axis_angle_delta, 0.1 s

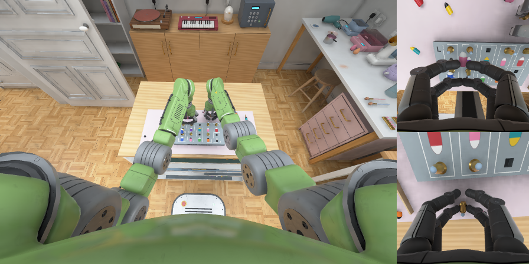R 633 -71 35, 0 0 -100, 4 100 0, 7, tips 18 -11 147, 18 12 147, -18 13 147, -18 -13 147. L 546 73 104, 0 0 -100, 0 -100 0, 8, tips 18 12 130, 18 -12 132, -18 -6 130, -18 6 130. Base. Camera 101 2 789, 48 1 -88, 2 -100 0

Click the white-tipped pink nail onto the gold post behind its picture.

right position: 0.0 0.0 0.0; gripper: 0.0; thumb: 0.0 0.6 0.0; index: 0.0 -0.5 0.0; middle: 0.0 -0.3 0.0; ring: 0.0 0.2 0.0
left position: 0.0 0.0 0.0; gripper: 0.0; thumb: 0.0 -0.5 -0.3; index: 0.0 0.9 -0.6; middle: 0.0 0.7 -0.4; ring: 0.0 -0.7 -0.4
base: 0.0 0.0 0.0
